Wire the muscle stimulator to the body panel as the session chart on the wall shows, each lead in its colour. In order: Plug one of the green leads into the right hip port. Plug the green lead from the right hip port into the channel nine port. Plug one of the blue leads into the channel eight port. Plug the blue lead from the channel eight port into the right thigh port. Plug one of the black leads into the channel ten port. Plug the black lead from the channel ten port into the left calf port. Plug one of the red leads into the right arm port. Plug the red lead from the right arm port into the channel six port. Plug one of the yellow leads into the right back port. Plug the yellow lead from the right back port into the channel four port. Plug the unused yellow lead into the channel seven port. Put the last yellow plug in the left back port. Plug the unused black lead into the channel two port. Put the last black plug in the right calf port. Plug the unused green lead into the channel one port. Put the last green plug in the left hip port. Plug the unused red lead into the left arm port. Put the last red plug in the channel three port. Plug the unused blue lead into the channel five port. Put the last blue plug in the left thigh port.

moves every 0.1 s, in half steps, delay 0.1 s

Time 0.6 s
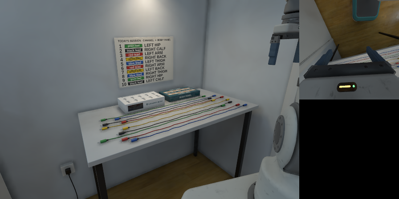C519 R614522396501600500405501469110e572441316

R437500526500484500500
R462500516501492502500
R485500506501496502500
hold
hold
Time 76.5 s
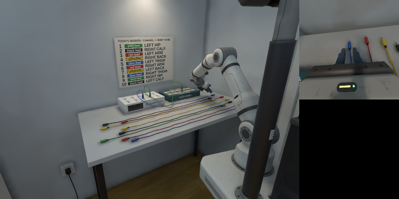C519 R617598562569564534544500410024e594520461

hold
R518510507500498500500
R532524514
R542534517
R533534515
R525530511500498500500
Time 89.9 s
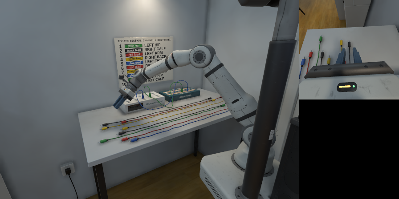C519 R439588454434566465453499588023e551518429

R477554489
R490528497
R496512498
hold
R500502500
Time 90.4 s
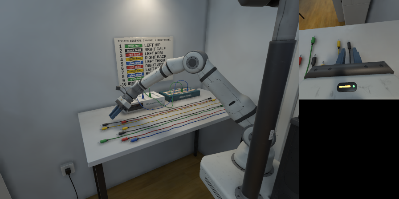C519 R435598452432564465454500589023e548521430

hold
hold
hold
R484510492
R468524484
R462536478500498500500
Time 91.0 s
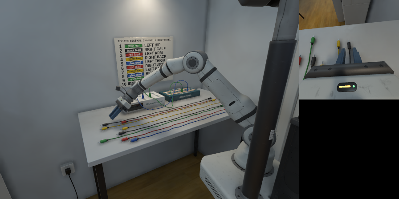C519 R433599451432564465454500589023e545523430

R467534482
R476528488500498500500
R483522490
R492510496
hold
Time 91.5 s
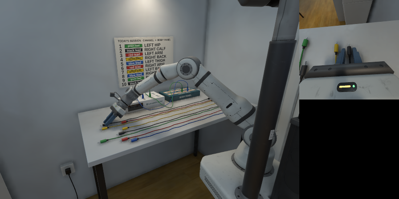C519 R426606448433564464453500588023e540528430

hold
R500502500500500500477
hold
hold
hold
hold
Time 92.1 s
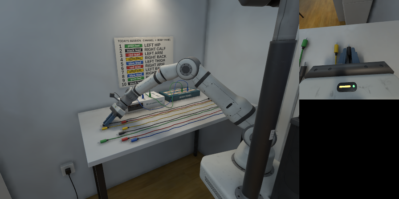C519 R426606447432564464453500588013e540528430

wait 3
R506476505
R517450510503498500500
R541422519509494499500
R563418528515488494500
R577426541524484492500
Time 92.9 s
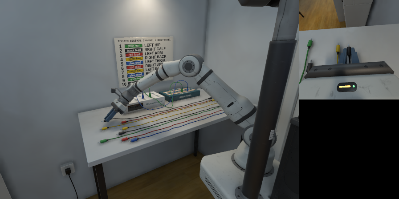C519 R432596450434566465451497587013e547521429

R583442546530478490500
R585458545533476488500
R586466546532476486500
R586472544533476488500
R586472546533474488500
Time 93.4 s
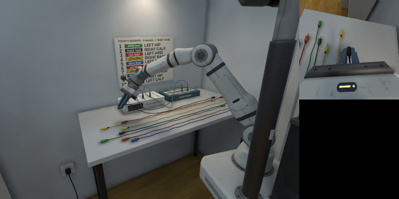C519 R452583462446579473435481574013e560511427

R586472544533474488500
R585474545533476488500
R585474545533476488500
R585474542533476488500
R585474542533476488500
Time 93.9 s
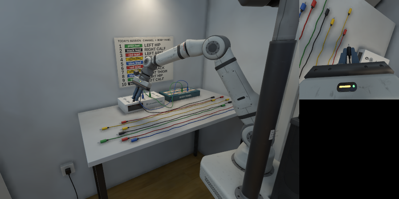C519 R473577473458590487419469551013e571504423

R585472542533476488500
R585472542533476488500
R584474540533476488500
R584474540535476490500
R584474540532476489500
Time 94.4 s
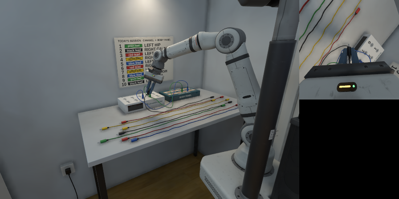C519 R497569484467594508408466520013e583499417

R584474540532476489500
R583474539533476488500
R579474544535476490500
R572474554533476488500
R552478568533478488500
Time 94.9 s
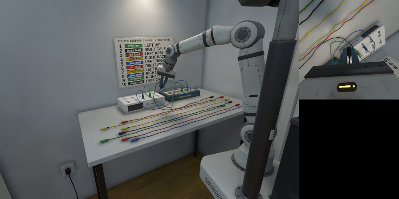C519 R515563494471592526404472494013e594495410

R529480580533478488500
R496486587535478490500
R470490588533476491500
R449496582533476491500
R439502579533476491500
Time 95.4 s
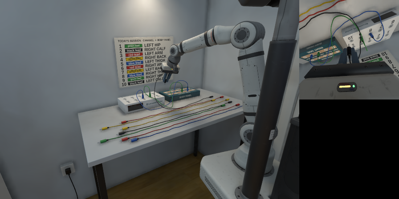C519 R517559515472585546406486468013e589497417

R439532569531480492500
R448564558525484494500
R468588534515490497500
R485592513
R496576501503498500500
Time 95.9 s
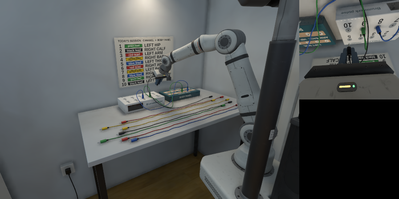C519 R505572528470576558411500454013e580502427

R499554498
R500530497
R500514497
R500504500
hold
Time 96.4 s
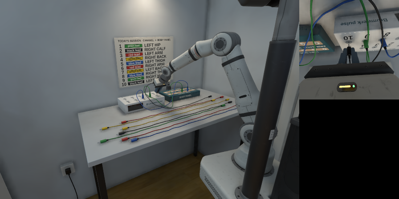C519 R505582528469575558412500453013e579503428

R500500500
hold
hold
hold
hold
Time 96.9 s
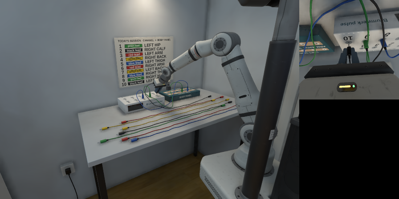C519 R505583528469576558412500453013e579503428

hold
R500500500
R500504500
R498510501
R498514501
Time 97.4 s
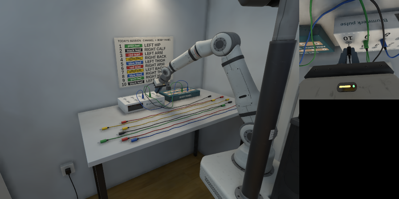C519 R505583528469576558412500453013e578503429

R500512500
R502510499
R502510499
hold
hold
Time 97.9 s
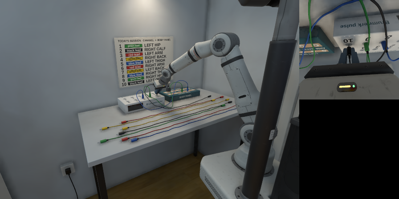C519 R505585528469575559412500453013e578504429

hold
hold
R500516500
R500528497
R500534500
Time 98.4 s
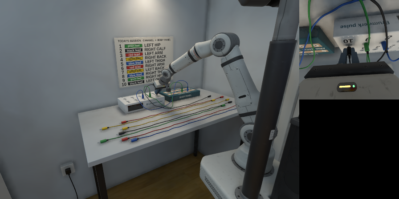C519 R505587528469575559412500453013e578504429

R500534500
R500532500
hold
R502516499
R500508497
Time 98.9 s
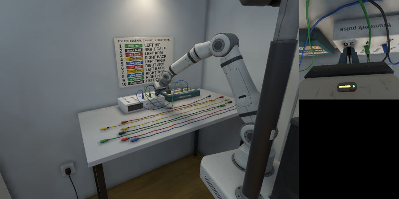C519 R505588529468574560412500453013e577504430

R502502499
R502498499
hold
hold
hold
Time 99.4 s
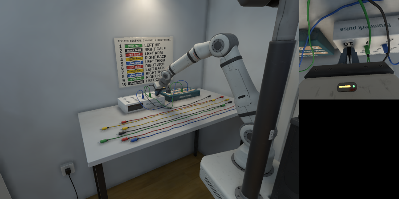C519 R505588529469575558412500453013e577504430

hold
R500496497500500500511
hold
hold
hold
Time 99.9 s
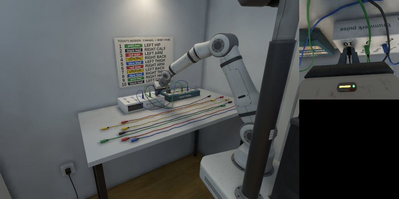C519 R505587528469575558412500453023e578504430

hold
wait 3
R508480487
R516454474499500498500
R525422460498496494500
R534414458497492490500
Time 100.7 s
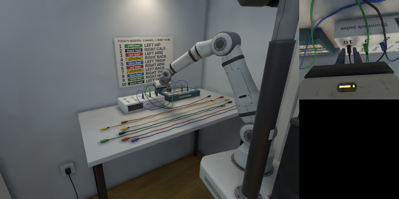C519 R507581525470576558412500453024e582501424

R551430475496486481500
R568454495493480473500
R572480514491476467500
R570492518492474466500
R567500520492474466500
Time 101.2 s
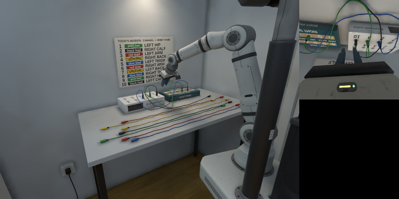C519 R521568522478584550422515440024e589498420

R567502520492476469500
R568502522492476469500
R567504520494476468500
R565504522492476466500
R565504522492476466500
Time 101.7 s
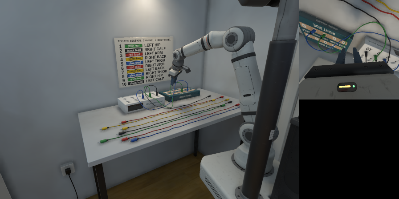C519 R540569528494591540446531422024e589499425

R567504523494476468500
R568502522494476468500
R567504520492476469500
R565504522492476469500
R565504522494476468500
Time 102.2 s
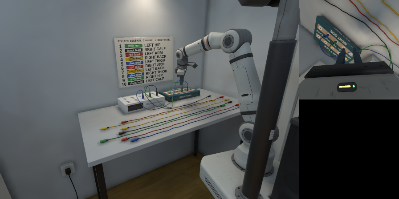C519 R555570533510593535471537412024e590501430

R567502520494476468500
R565504522492476466500
R567504520492476466500
R565504522494474468500
R567504520494474468500
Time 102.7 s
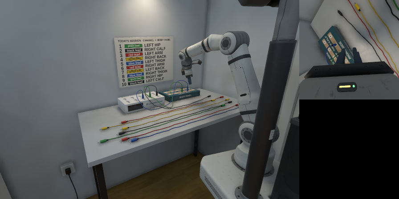C519 R571571539529590534501535406024e591503434

R567506520494476468500
R565510522494476468500
R564514523494476468500
R562520524494476468500
R558528522494476468500
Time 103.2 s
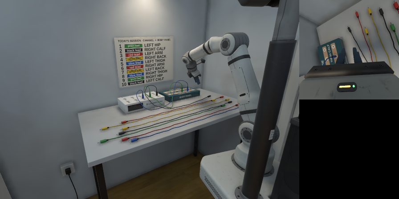C519 R588574544545581537530525408024e592504438

R555534522492476466500
R550542521492476469500
R545550521492476469500
R545564521493476470500
R542576524496480474500
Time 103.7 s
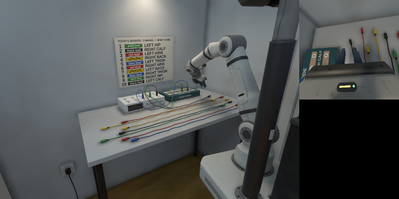C519 R601584550558570543553507416024e593507444

R531570519498488484500
R519552513500494493500
R510526507
R505512504
R501504502
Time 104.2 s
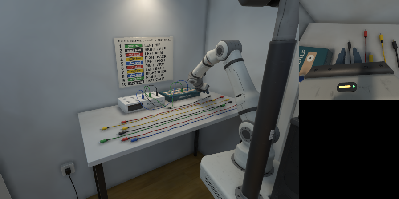C519 R607597554561564546560500420024e592511450

hold
hold
hold
R516510508
R531522519500498500500
R539534526
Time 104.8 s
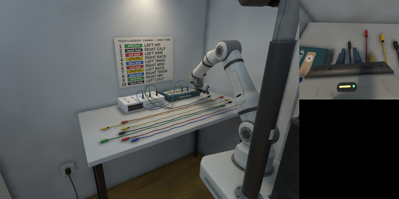C519 R609599555561564546560500420024e593512452

R532534524500498500500
R522530516
R514522509
R506512505
hold
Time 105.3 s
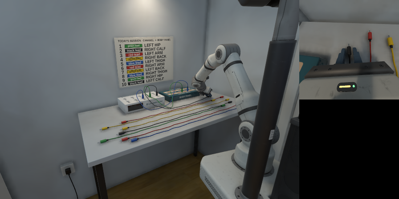C519 R615606559561564547561500421023e595516457

R501500502500500500477
hold
hold
hold
hold
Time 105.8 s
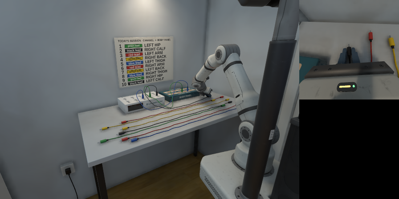C519 R615606560561564547561500421013e595516457

hold
hold
hold
R498476494501502502500
R495448489502504506500
R488422484503512515500
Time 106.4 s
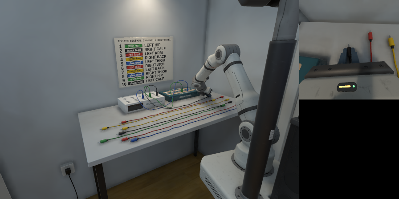C519 R615602559560565547560502420013e596514454

R485418483505520524500
R483422483507524530500
R484432482506524532500
R481440481508524534500
R479444481508526534500
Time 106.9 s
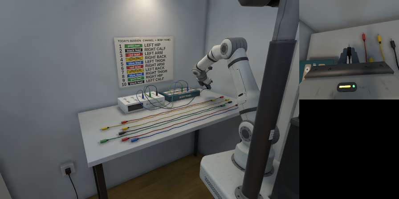C519 R611585555552575540544517412013e598507445

R475448476508526531500
R471452474508526531500
R468460469506524532500
R464464467506524532500
R459472471506526532500
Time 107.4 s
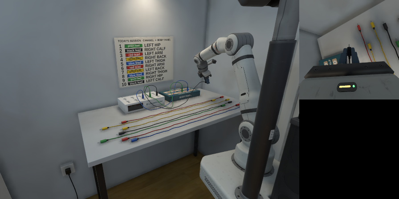C519 R603572547536586536514533407012e599503437

R454476481508526531500
R453480500506526532500
R454482519506524532500
R459488539506524532500
R465490548509524533500
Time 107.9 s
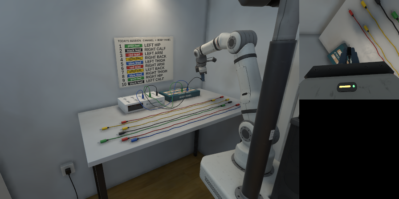C519 R593567547521592535486538408013e599503437

R472492553509526533500
R476492555509526533500
R480494557508526531500
R482496557508524531500
R481496556509524533500
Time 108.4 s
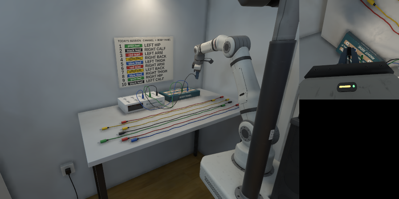C519 R586566561503592538456535418013e599509448

R482496557509524533500
R484496556509526533500
R484496556508526531500
R483496555508524531500
R483498555509524533500
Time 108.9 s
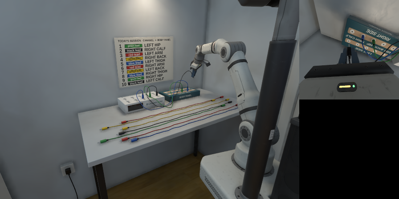C519 R582565575487588545431525432013e601515457

R485504553509526533500
R485512553509526533500
R487534547508524531500
R490558537508522531500
R495580521507516522500
